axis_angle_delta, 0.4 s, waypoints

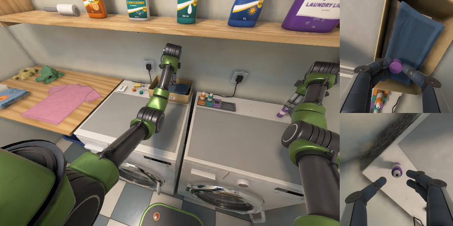R 800 -500 104, 0 -1 -100, -82 57 0, 43, tips 0 -30 146, 12 29 147, -12 29 147. L 804 193 128, 6 1 -100, 98 21 6, 16, tips 0 18 145, 12 -16 146, -12 -15 146. Base. Camera 113 20 583, 66 19 -73, 27 -96 0

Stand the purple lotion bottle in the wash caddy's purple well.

right position: -0.1 0.0 -5.4; gripper: 4.2; thumb: 0.0 0.1 0.0; index: 0.0 -0.1 0.0; middle: 0.0 -0.1 0.0
left position: 0.0 0.0 0.0; rotation: -1.00 -0.05 0.03 0.1; gripper: 0.2; thumb: 0.0 -1.9 -0.7; index: 0.0 2.0 -0.9; middle: 0.0 1.6 -0.7
base: 0.0 0.0 0.0
